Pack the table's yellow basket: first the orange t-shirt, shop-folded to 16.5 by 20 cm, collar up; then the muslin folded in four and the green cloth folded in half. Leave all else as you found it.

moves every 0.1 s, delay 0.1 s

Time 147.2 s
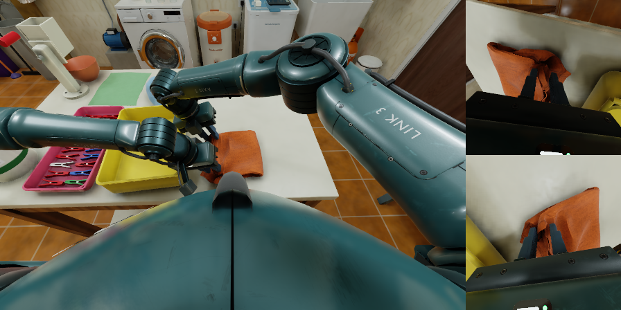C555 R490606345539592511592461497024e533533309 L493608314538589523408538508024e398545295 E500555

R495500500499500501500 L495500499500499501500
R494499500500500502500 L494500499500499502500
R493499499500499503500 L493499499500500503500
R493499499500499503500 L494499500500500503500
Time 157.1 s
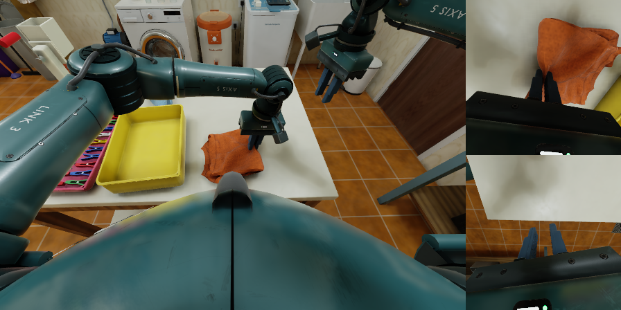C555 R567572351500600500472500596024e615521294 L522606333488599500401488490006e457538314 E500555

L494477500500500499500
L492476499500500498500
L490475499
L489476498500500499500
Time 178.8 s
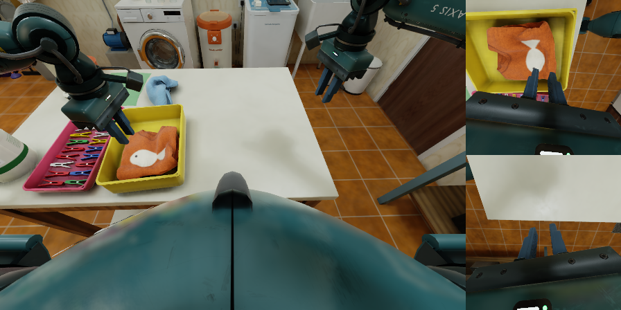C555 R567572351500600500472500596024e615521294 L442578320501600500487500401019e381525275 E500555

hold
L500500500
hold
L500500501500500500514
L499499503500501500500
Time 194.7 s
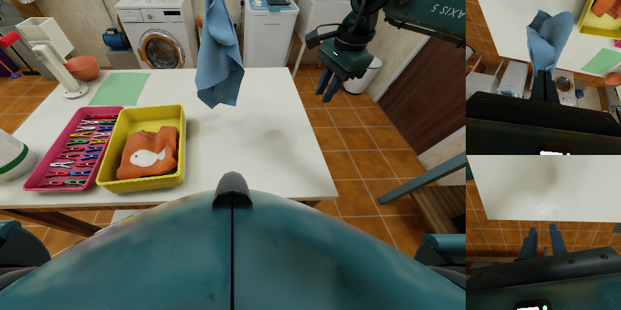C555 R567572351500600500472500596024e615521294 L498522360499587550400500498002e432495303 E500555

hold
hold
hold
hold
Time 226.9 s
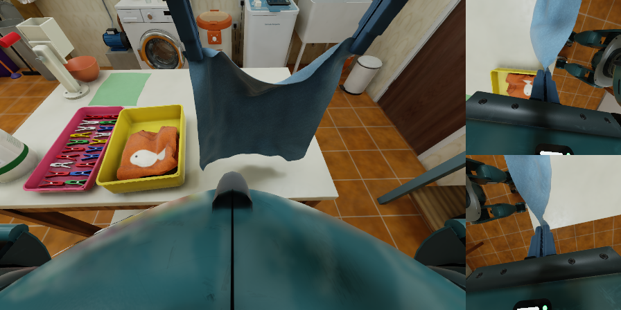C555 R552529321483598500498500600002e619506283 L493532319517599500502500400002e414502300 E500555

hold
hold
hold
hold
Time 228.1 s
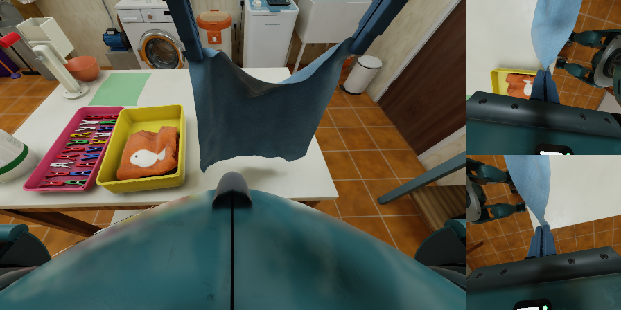C555 R552529321483598500498500600002e619506283 L493532319517599500502500400002e414502300 E500555

hold
hold
hold
hold
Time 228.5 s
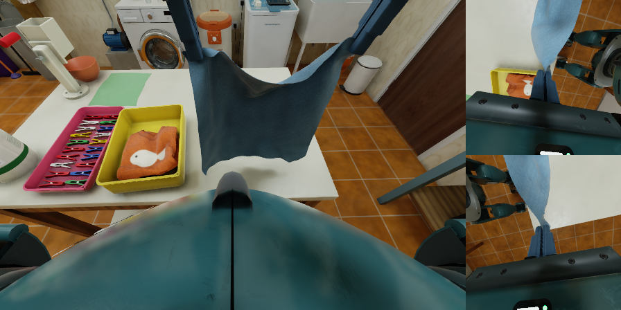C555 R552529321483598500498500600002e619506283 L493532319517599500502500400002e414502300 E500555

hold
hold
hold
hold
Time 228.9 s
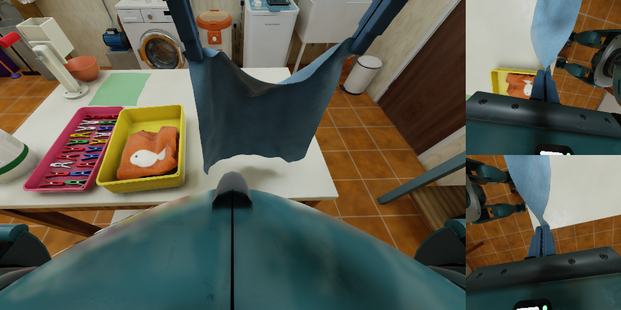C555 R552529321483598500498500600002e619506283 L493532319517599500502500400002e414502300 E500555

hold
hold
hold
hold
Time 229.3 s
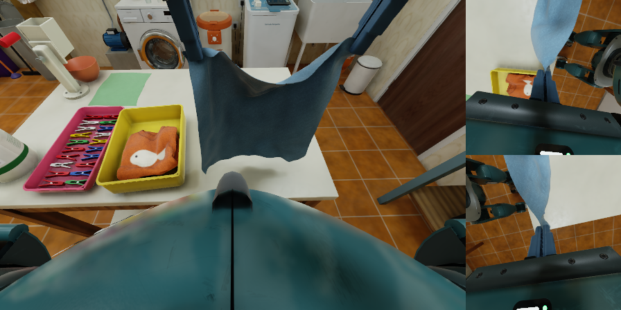C555 R552529321483598500498500600002e619506283 L493532319517599500502500400002e414502300 E500555

hold
R503502499 L500501499
R506503498 L501502498
R509505497500500499500 L502504497
R511505497 L502505497500501501500
R512506497499500498500 L502505497
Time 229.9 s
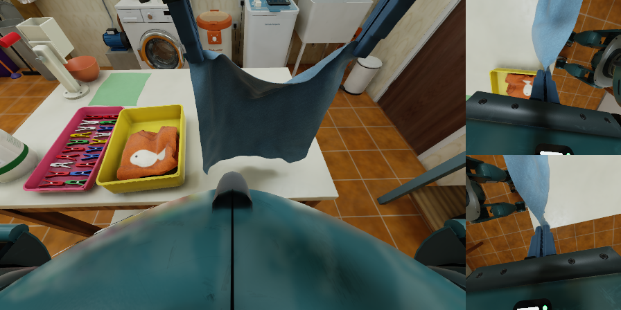C555 R554530320483599500498500600002e621507282 L493532319517599500502500400002e414503300 E500555

R512506497 L503505496500500501500
R512507497500500498500 L503505496500500501500
R512506497 L502505497500500501500
R510505497500500499500 L501505497500500501500
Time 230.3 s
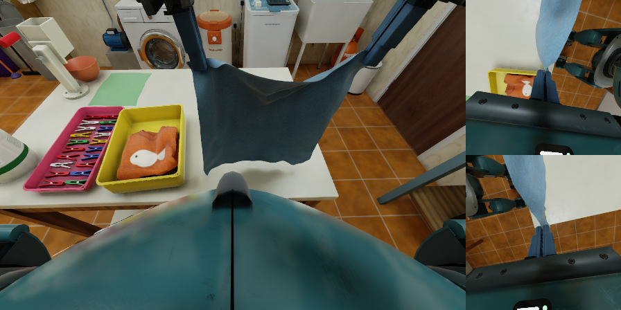C555 R559533319485599499498500600002e624509279 L494535317516599500502500400002e415503301 E500555

R507503498 L501504498
R504502499
hold
hold
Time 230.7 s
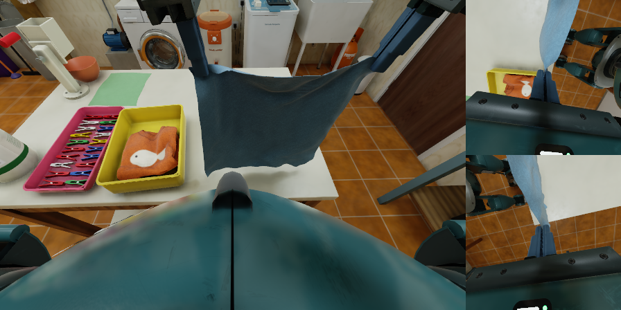C555 R562535318486599499498500600002e626510277 L494536317515599500502500400002e415503301 E500555

hold
hold
hold
hold
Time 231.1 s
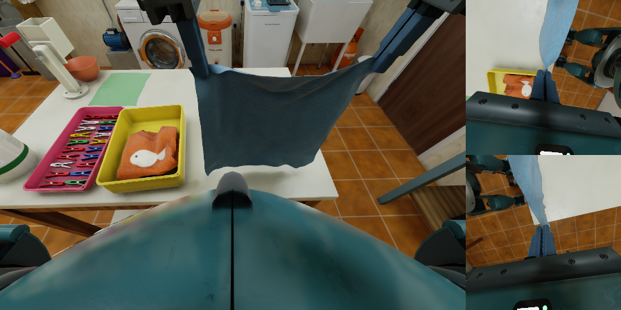C555 R562535318486599499498500600002e626510277 L494536317515599500502500400002e415503301 E500555

hold
hold
hold
hold
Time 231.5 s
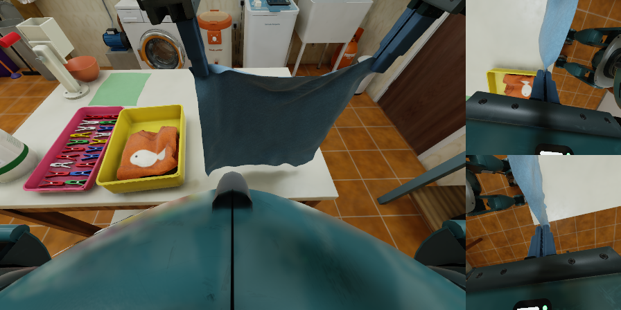C555 R562535318486599499498500600002e626510277 L494536317515599500502500400002e415503301 E500555

hold
hold
hold
hold
hold
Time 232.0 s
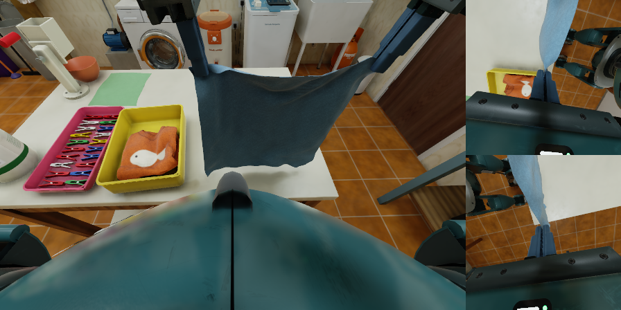C555 R562535318486599499498500600002e626510277 L494536317515599500502500400002e415503301 E500555

hold
R500500501 L500500501
R500500503 L500500503
R500499506500500499500 L500499506501500501500
R500499509 L500499508
R500500511501500499500 L500499510501500501500
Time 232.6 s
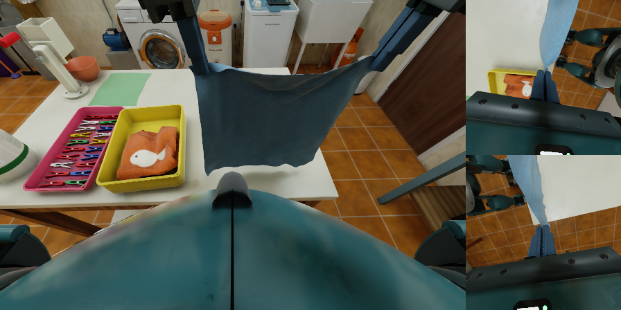C555 R562534319486599499498500600002e625510278 L494536318514599500502500400002e416503301 E500555

R501500513 L499499513
R501499516502500499500e495496505 L500499516501500501500
R501499518e493494506 L500499518501500501500
R501499520502500499500 L500499520502500502500
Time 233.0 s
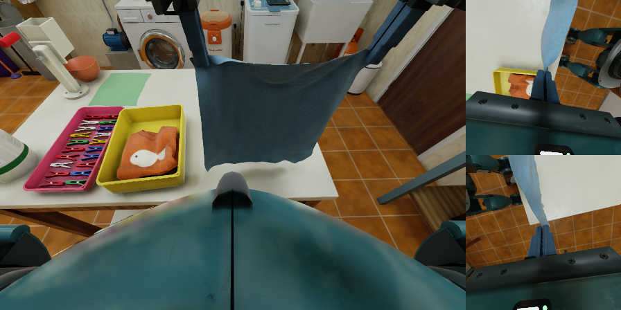C555 R562534324488599501498499600002e623509280 L494535323513599502502501400002e418503302 E500555

R501499522502500498500 L499499522502500502500
R500500524502500498500 L499499523502500502500
R500500525502500498500 L499500525502500502500
R500500526502500499500 L499500527
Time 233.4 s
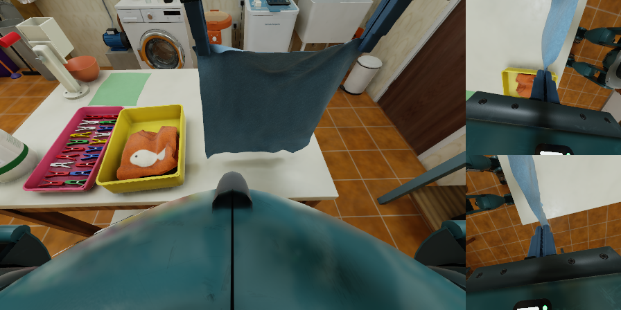C555 R563534333490599503498497600002e619508284 L494535332510599504502504400002e421503303 E500555

R500500527502500499500 L500500528502500501500
R500501529502500499500 L499500529
R500502530 L499501530502500500500e512498503
R500503530502500500500 L499502529502500500500
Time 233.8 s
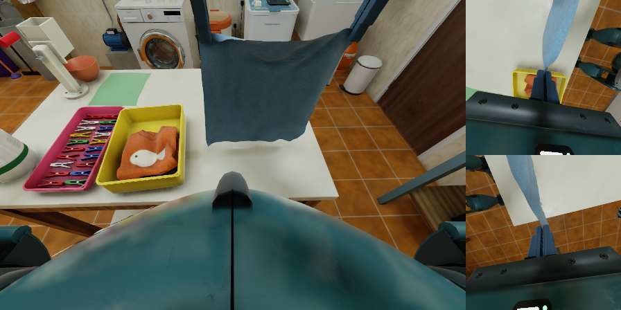C555 R562533343491599505498495600002e614507290 L494535342508599505502505400002e426503305 E500555

R499503527 L500501527503500500500
R500503521502500500500 L500502521
R500503514502500500500 L500503514502500500500
R500504507 L500504507
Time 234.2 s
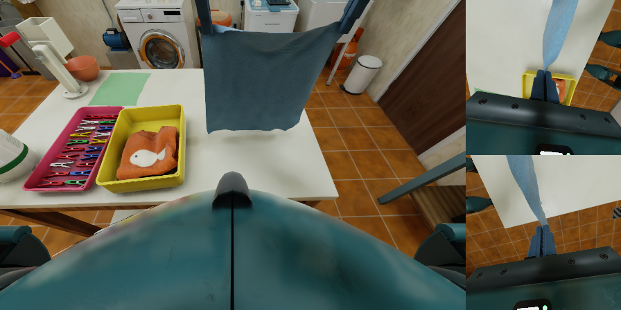C555 R562534356491599507498493600002e608507295 L494536354508599508502508400002e431503307 E500555

R500505501502500500500 L500505501
R500506498 L500507498501501500500
R500507496 L500508497
R500509496 L500509496501500500500
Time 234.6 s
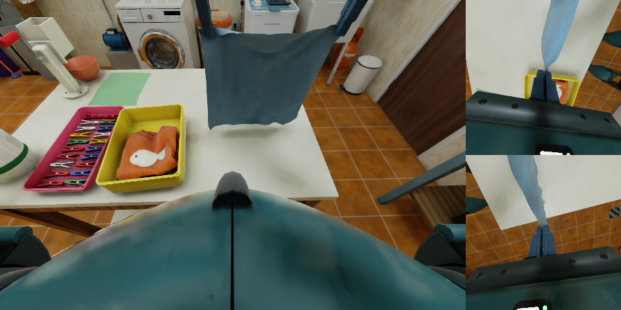C555 R562536357491599510498490599002e609508295 L494538356508599510502510400002e431504307 E500555

R500510495 L500510495
R500510494501500500500 L500510494
R500509493 L500509493
R501509491e509502493 L500509491
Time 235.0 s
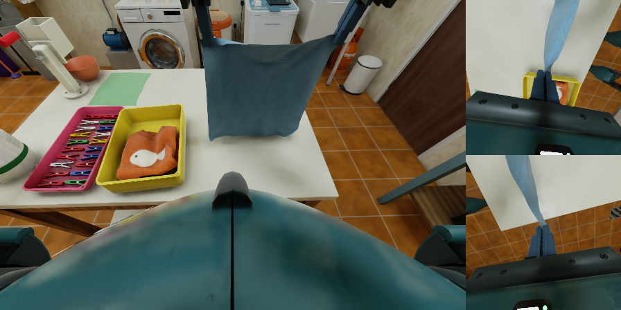C555 R562540355491599510498490599002e611510294 L494542354508599511502510401002e428506307 E500555

R500509489e508500493 L500509489
R500509486 L500510486
R500509483 L500511483
R500510482 L500511482
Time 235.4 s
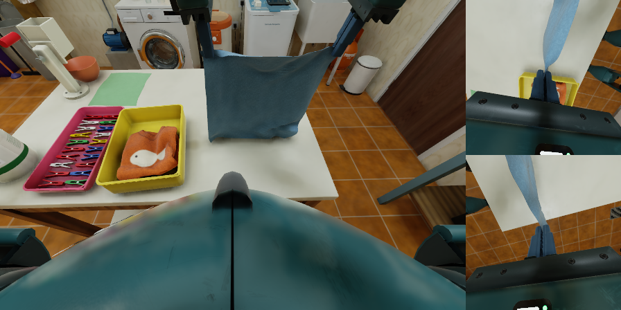C555 R562545351491599510498489599002e615511291 L494546349508599511502511401002e425508307 E500555

R500511481 L501512481
R501514481499500500500 L500514481499500500500
R501515480 L500516480
R500517478498500500500 L501517478498500500500
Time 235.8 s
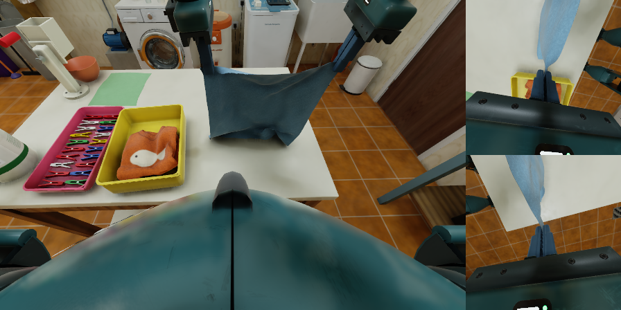C555 R563550343491599510498490599002e620514287 L494551342509599511502510401002e421510306 E500555

R500519476 L501519476
R501520474498500500500 L500521475498500501500
R501521474 L500521474
R500522473498500500500 L500522473498500500500
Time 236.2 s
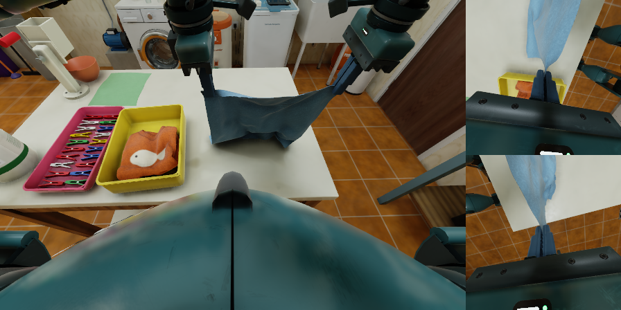C555 R563557333492599508498492600002e625517282 L494559332508599509502508400002e417513305 E500555

R500522473498500500500 L500522473498500500500
R500521473497500500500 L500522474497500500500
R501520475e508504487 L501521475497500500500
R501519476498500500500e507504488 L501520477
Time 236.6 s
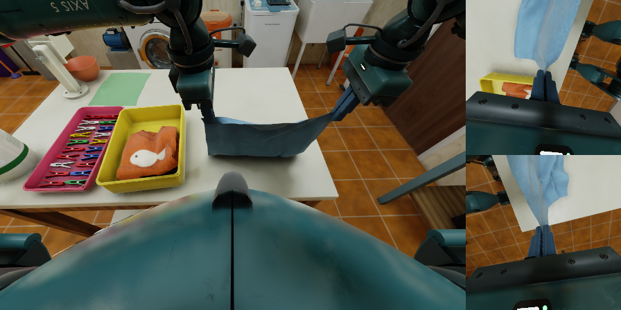C555 R563566323492599506498494600002e629522277 L494567322508599506502506400002e415516305 E500555

R500517478498500500500 L500518478498500500500
R500517479498500500500 L500517480498500500500
R500514483498500500500 L500515483498500500500
R500509489 L500509489
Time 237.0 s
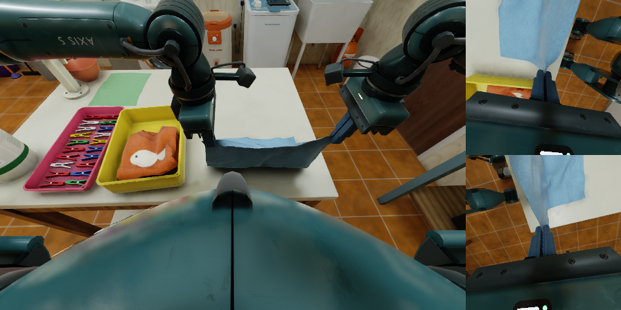C555 R563574313492600503498497600002e632524272 L494576311509600503502503400002e414520306 E500555

hold
hold
hold
R500504495 L500504495
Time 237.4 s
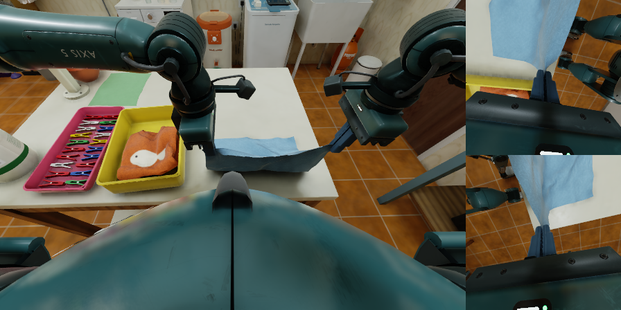C555 R563577310491600501498498600002e633525271 L494578308509600502502502400002e414521306 E500555

R501508490499500500500 L501509490499500500500
R501510488 L501510488e502501501
R500508490 L500508490
R500505493 L500505493
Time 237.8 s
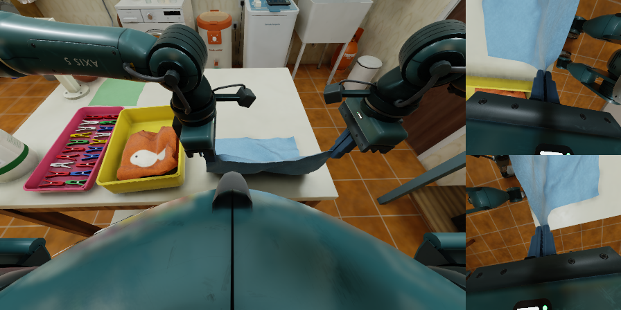C555 R563579307491600501498499600002e633526269 L494581305509600501502501400002e414522306 E500555

R500503496 L500504496499500500500
R500502498499500500500
hold
hold
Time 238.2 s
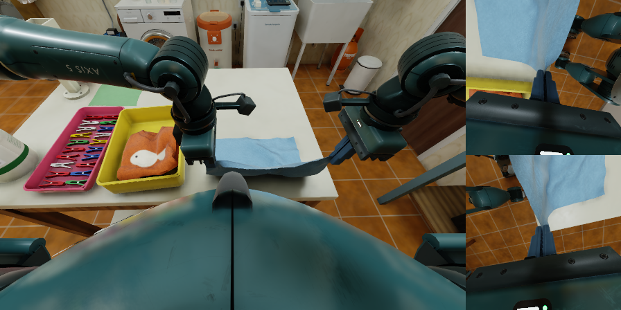C555 R563581304491600500498500600002e634527268 L494583303509600500502500400002e414522306 E500555

hold
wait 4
R500500502 L500500501
R499500504499500500500 L499500503499500500500
R499501507498500500500 L499501507498500501500
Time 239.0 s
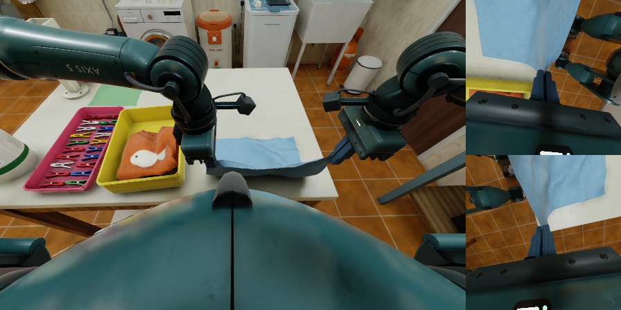C555 R563581305491600500498500600002e634527268 L494583304509600500502500400002e414522306 E500555

R498502509497499499500 L498501510496500501500
R498503512496499499500 L498502513495500500500
R498504516495500499500 L498502517495500500500
R497505519494500499500 L498504519495500500500
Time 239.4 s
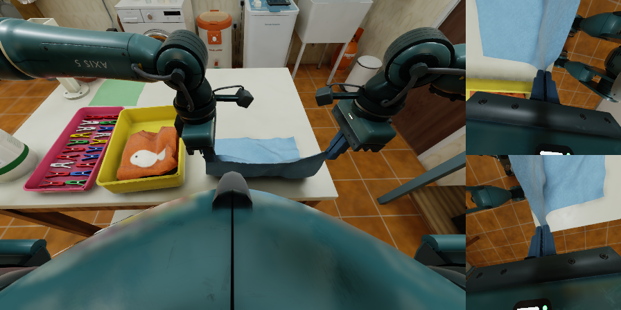C555 R563582309492600494498505600002e632527273 L494584308508600494502494400002e414524306 E500555

R497506520494499499500 L498505521494500501500
R497508522493500500500 L497507522493500500500
R497510523492500500500 L497509523492500500500
R497513523491500500500e484501522 L497512524491500500500
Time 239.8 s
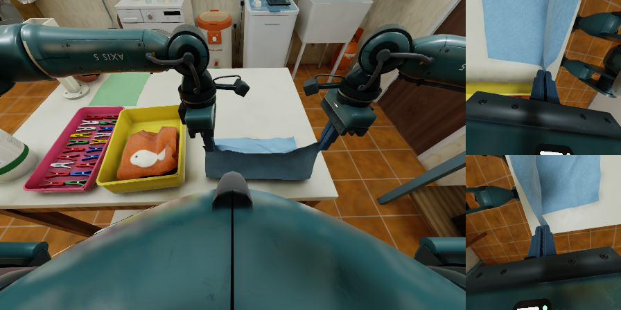C555 R561585318493599485498515599002e627527281 L493586317507599485502485401002e415527307 E500555

R497515523492500500500 L497514524492500500500
R496516524492500500500 L497516524492500499500
R496518523492500500500 L496517523492500499500
R497520522492500500500 L496519523492500499500
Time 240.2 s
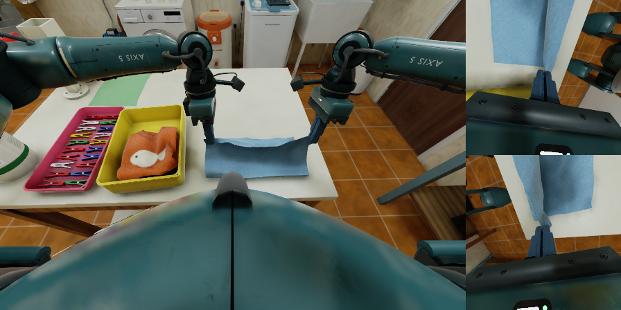C555 R560591328494596472498528596002e619529291 L491592327507596472502472404002e419532309 E500555

R497522521492500500500 L497521522492500500500
R497523520492500499500 L498522521492500500500
R498523519492500499500 L498522520492500500500
R498522517493500500500 L498521518493500500500
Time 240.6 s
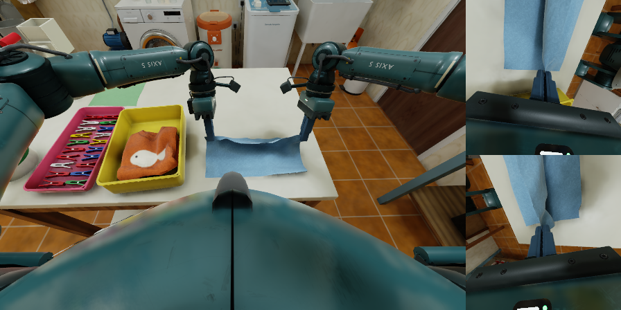C555 R559600337494592461498539592002e609534300 L490601336508592461502461408002e425538311 E500555

R499521515494500500500 L498520516494500500500
R499519512495500500500 L498518513495500500500
R499517510495500500500 L499516511496500500500
R499514508496500500500 L499513508497500500500
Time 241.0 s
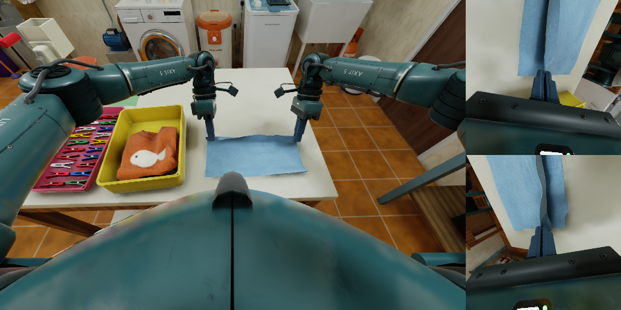C555 R558608343494588453498547588002e599540306 L489609342508588453502452412002e435544313 E500555

R499511505497500500500 L500511506497500500500
R500507503498500500500 L500507504
R501505502 L500504502499500500500
R500502501499500499500 L500502501
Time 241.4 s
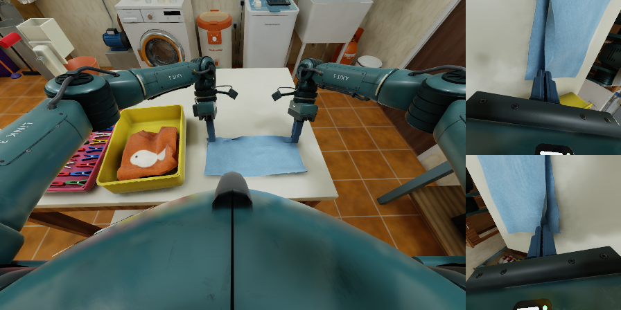C555 R558612345494586450498550586002e593544308 L489613344507586449502449414002e441548313 E500555

hold
R500500501
hold
R500500500
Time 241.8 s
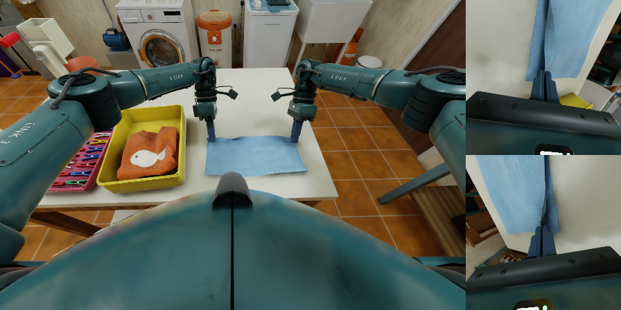C555 R558612346495586449498551586002e592544309 L489614345507586449502449414002e442548313 E500555

hold
hold
R500500500500500500518 L500500500499500500518
hold
hold
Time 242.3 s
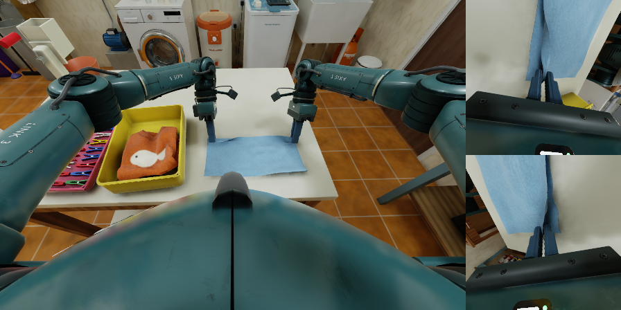C555 R558612346495586449498551586011e592544309 L489614345507586449502448414013e442548313 E500555

L500500500
R501501501500500501500 L500500501
R500500501 L499500502500500499500
L499499502
